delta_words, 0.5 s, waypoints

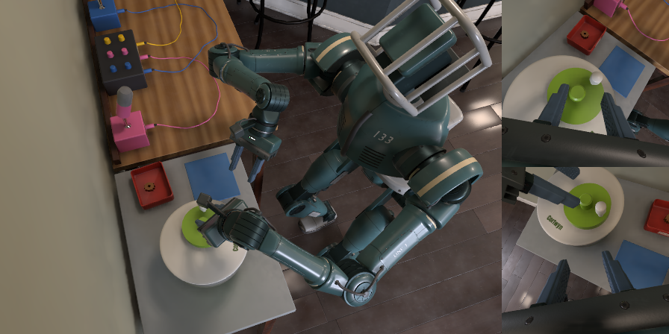R -3 879 482, -32 83 -45, -82 1 58, 47. L -82 899 369, -45 77 46, 72 0 70, 47. Base. Camera 1121, 2 87 49, 100 -2 0

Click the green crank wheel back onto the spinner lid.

R right 0 L right 109 up 26 near 45 tipnear 2 ccw 9 tipright 2 B500500500
